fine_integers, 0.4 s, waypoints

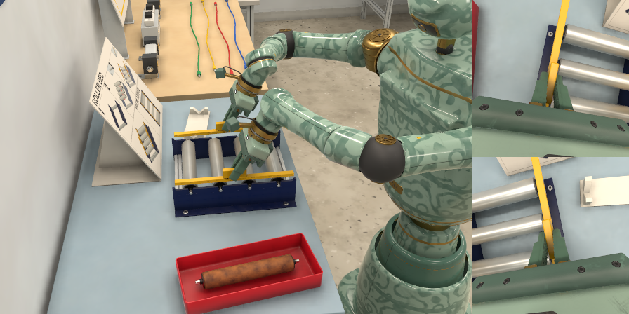R 539 -301 110, 46 -12 -88, -25 -97 1, 12. L 597 -79 109, 50 -12 -86, -24 -97 0, 12. Camera 936 873 879, -28 -77 -58, -94 35 -2
53852,-30072,11007,29602,-3685,7411,1156,59679,-7935,10939,29489,-3666,8094,1183

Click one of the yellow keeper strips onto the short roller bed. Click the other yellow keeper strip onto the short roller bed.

53822,-30001,10300,29642,-3669,7448,15,59551,-8021,10336,29454,-3670,8112,16
